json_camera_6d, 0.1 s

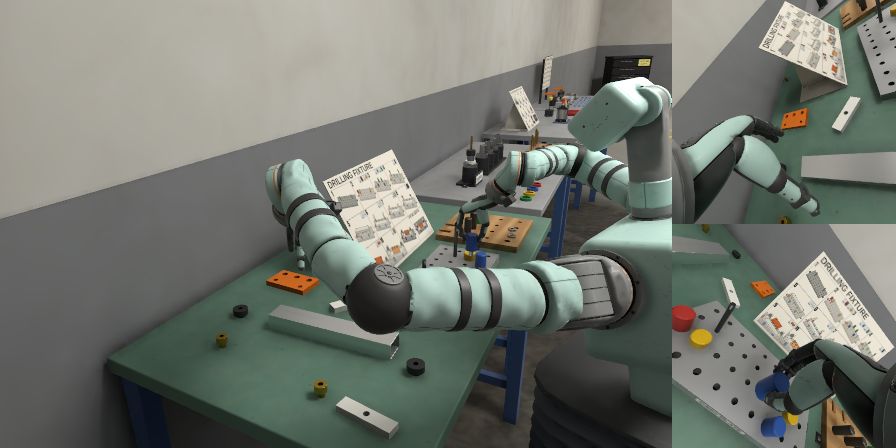R 330 31 1188, 4 94 35, -83 -16 53, 21, tips 13 21 104, 21 55 105, 5 55 105. L -77 64 984, 4 94 35, 19 33 -92, 81, tips 13 10 103, 18 -89 104, 3 -90 105. Base. Camera 589, -4 -94 -34
{"right": {"position": [0.330, 0.031, 1.188], "rotation": [-0.555, 0.313, -0.771, -0.831, -0.162, 0.533], "gripper": 0.021, "thumb": [0.013, 0.021, 0.104], "index": [0.021, 0.055, 0.105], "middle": [0.005, 0.055, 0.105]}, "left": {"position": [-0.077, 0.064, 0.984], "rotation": [0.981, -0.102, 0.164, 0.189, 0.333, -0.924], "gripper": 0.081, "thumb": [0.013, 0.010, 0.103], "index": [0.018, -0.089, 0.104], "middle": [0.003, -0.090, 0.105]}, "base": [0.000, 0.000, 0.000]}

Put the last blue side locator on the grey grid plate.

{"right": {"position": [0.309, 0.050, 1.148], "rotation": [-0.629, 0.292, -0.721, -0.777, -0.192, 0.600], "gripper": 0.007, "thumb": [0.014, 0.035, 0.101], "index": [0.019, 0.048, 0.104], "middle": [0.005, 0.048, 0.103]}, "left": {"position": [-0.077, 0.064, 0.983], "rotation": [0.981, -0.102, 0.164, 0.189, 0.334, -0.923], "gripper": 0.081, "thumb": [0.013, 0.010, 0.103], "index": [0.018, -0.089, 0.104], "middle": [0.003, -0.090, 0.105]}, "base": [0.000, 0.000, 0.000]}
